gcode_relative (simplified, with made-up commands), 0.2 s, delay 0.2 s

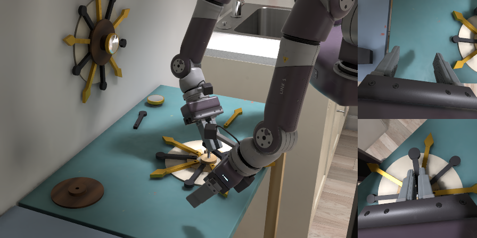R 365 64 894, -32 56 -76, 86 51 1, 11. L 409 314 927, 56 -33 -76, -50 -87 1, 70. Base. Camera 482 1223 1550, -2 -89 -45, -100 2 1

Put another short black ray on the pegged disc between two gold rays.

T1 G91 G1 X-13.2 Y4.0 Z-18.2 A-0.3 B0.0 C4.3 S0.0
